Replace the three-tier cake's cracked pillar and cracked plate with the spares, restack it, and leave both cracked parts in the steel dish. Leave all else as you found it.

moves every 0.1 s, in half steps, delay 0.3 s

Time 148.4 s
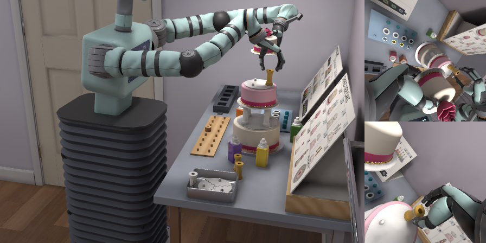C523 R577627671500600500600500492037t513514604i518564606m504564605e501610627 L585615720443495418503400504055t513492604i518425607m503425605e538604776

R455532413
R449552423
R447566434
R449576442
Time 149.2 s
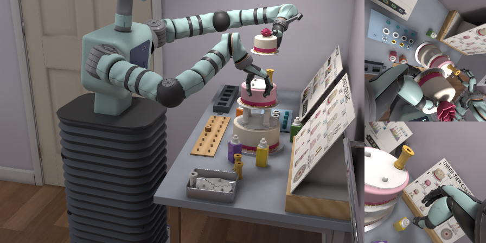C523 R561645641501600500600499492037t513514604i518564606m504564605e486625598 L585615719443495418503400504055t513492604i518425607m503425605e538604776

R460590458
R463590461
R467586463
R471576470
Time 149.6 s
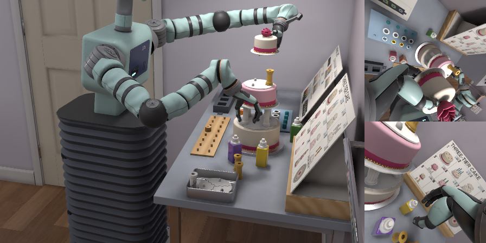C523 R552665632501600500600499492037t513514604i518564606m504564605e473639589 L585615719443495418503400504055t513492604i518425607m503425605e538604776

R480556478
R489534488
R495514497
hold
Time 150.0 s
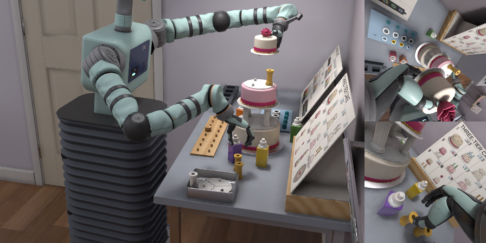C523 R546683624500600500600500492037t513514604i518564606m504564605e461649585 L585615719443495418503400504055t513492604i518425607m503425605e538604776

hold
hold
hold
hold
hold
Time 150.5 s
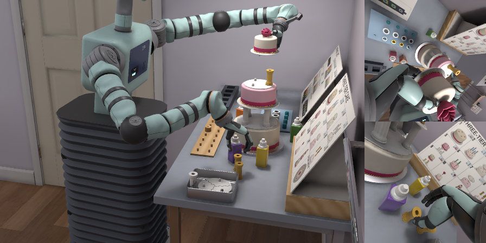C523 R545686624500600500600500492037t513514604i518564606m504564605e459651585 L585615719443495418503400504055t513492604i518425607m503425605e538604776

hold
R500506500
R500516500 Li499515500
R497528501
R496536500t500503500i500496500m500497500
R496530500t500509500i500491500m500492500
R497520501t500512500i500487500m500488500
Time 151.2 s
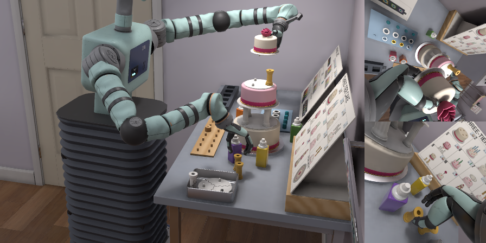C523 R545689624500600500600500492037t513514604i518564606m504564605e459652586 L585615719443495418503400504055t513492604i517425607m503425605e538604776

R498508499t500512500i500488500m500488500
R498500499t500510500i500493500m500495500
Rt500498500m500497500
Rt500502499i500496499m500499499
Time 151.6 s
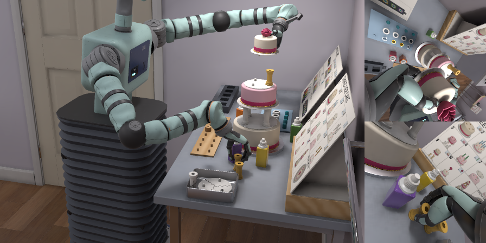C523 R545696624500600500600500492019t513523604i518554606m504555605e457655587 L585615719443495418503400504055t513492604i517425607m503425605e538604776

Rt500506497i500494497m500497498
Rt501511496i500493497m500497498
Rt501510497
Rt501507498i499496499
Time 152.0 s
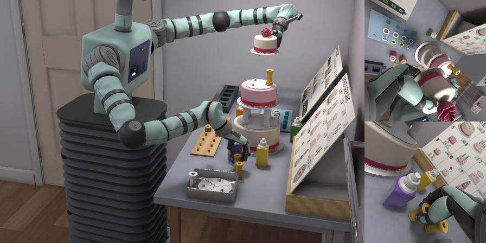C523 R545696624500600500600500492015t513524605i518550606m504552606e457655587 L585615719443495418503400504055t513492604i517425607m503425605e538604776

R497494501
R497484501
R497470501
R497446501
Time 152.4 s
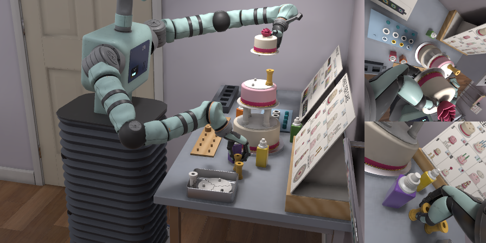C523 R545696624500600500600500492013t513525604i518550605m503552605e457655587 L585615719443495418503400504055t513492604i517425607m503425605e538604776

R498424503500498500500
R501408510499496502500
R504400517499496502500t500508498i500494498m500497499
R508398521500494500500t500509498m500496499
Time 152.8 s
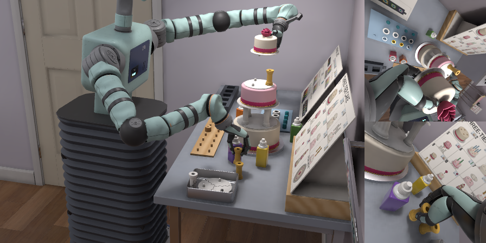C523 R545688624500600500600500492013t513525604i517550605m503552605e458653586 L585615719443495418503400504055t513492604i517425607m503425605e538604776

R511398528500494500500i500493498
R513398532500492500500t501509498
R514400535500492500500
R516404538502490501500
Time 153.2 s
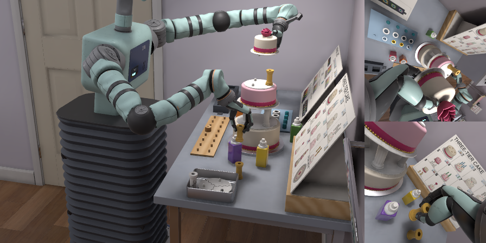C523 R547666628500600500600500496013t513525604i518549605m503552605e465642584 L585615719443495418503400504055t513492604i517425607m503425605e538604776

R518406542502488501500
R523408547500486500500
R528414550501484498500
R531422560501482498500e553462554
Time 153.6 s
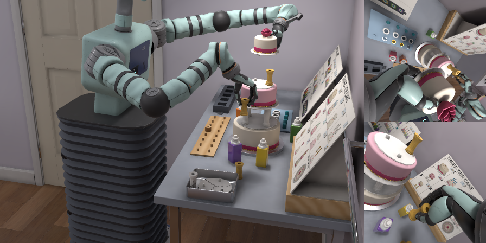C523 R551645636500600500600500503013t513525604i518549605m503552605e475629587 L585615719443495418503400504055t513492604i517425607m503425605e538604776

R532434570501480498500t501510497
R530452580501476498500
R528470591499476497500
R522490596499478497500
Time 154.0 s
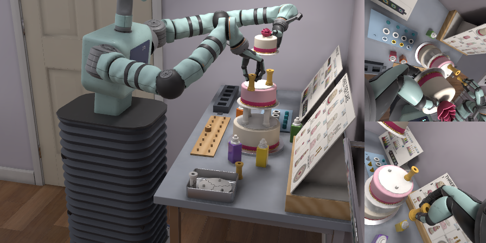C523 R558628648499600500599501516013t513525604i518549605m503552605e486618596 L585615719443495418503400504055t513492604i517425607m503425605e538604776

R514506598501480498500
R508516590501484498500
R503518575501486498500
R499518551501490498500
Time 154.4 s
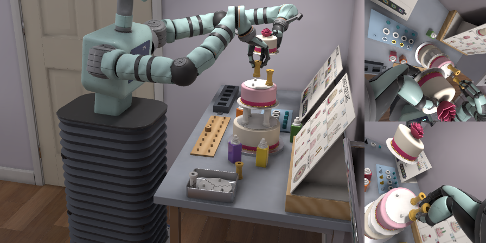C523 R565623669499600500594501533012t513525604i518549605m503552605e496612612 L585615719443495418503400504055t513492604i517425607m503425605e538604776

R497516527501494498500
R495508511501496498500
hold
hold
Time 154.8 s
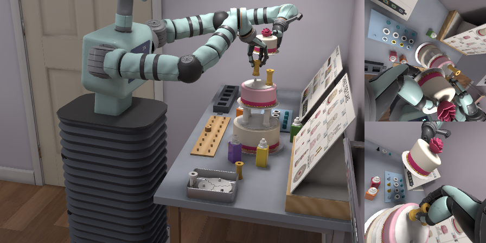C523 R566627683499600500591501542012t513525604i518549605m503552605e500613623 L585615720443495418503400504055t513492604i517425607m503425605e538604776

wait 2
Lt500473496i501515500
hold
R496496495
hold
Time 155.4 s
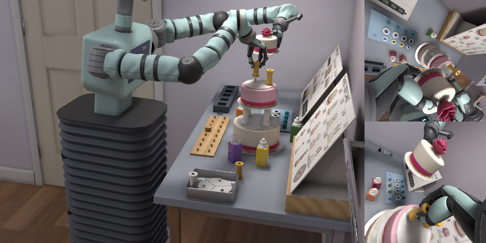C523 R566628684500600500590500543012t513525604i518549605m503552605e501615623 L585615719443495418503400504055t513492604i517425607m503425605e538604776

hold
hold
R496506500
R496516500
R496518500 Lt502473495
